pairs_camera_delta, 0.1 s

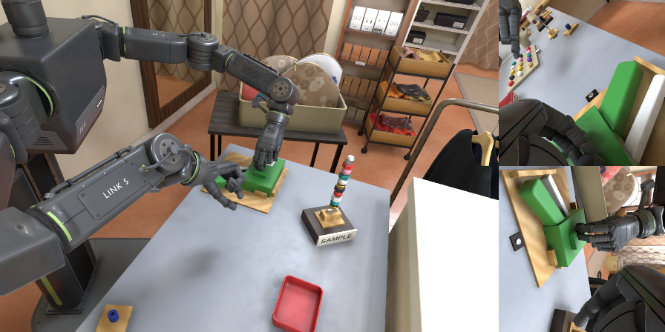R -29 71 639, 55 77 32, 36 -56 75, 12, tips 13 22 104, 13 56 105, 5 37 63, -8 34 55, -18 32 50. L 35 -9 858, -8 78 62, 35 -56 75, 20, tips 12 -22 105, 20 -56 105, 6 -55 105, -8 -34 55, -18 -33 50. Base. Camera 585, 8 -78 -63

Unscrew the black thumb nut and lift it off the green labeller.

R: position x=+0 y=+0 z=+0 rotation rx=-0.1 ry=+0.0 rz=+0.0 grip=+1 thumb thumb_x=+0 thumb_y=+0 thumb_z=+0 index index_x=+0 index_y=+1 index_z=+0 middle middle_x=+0 middle_y=+0 middle_z=+0 ring ring_x=+0 ring_y=+0 ring_z=+0 little little_x=+0 little_y=+0 little_z=+0 | L: position x=+0 y=-1 z=+0 rotation rx=+1.6 ry=-15.4 rz=-12.4 grip=-18 thumb thumb_x=+2 thumb_y=-15 thumb_z=-4 index index_x=-1 index_y=+6 index_z=-2 middle middle_x=-1 middle_y=+4 middle_z=-2 ring ring_x=+0 ring_y=+0 ring_z=-2 little little_x=+0 little_y=+0 little_z=-1 | base forward=+0 left=+0 turn_left=+0.0
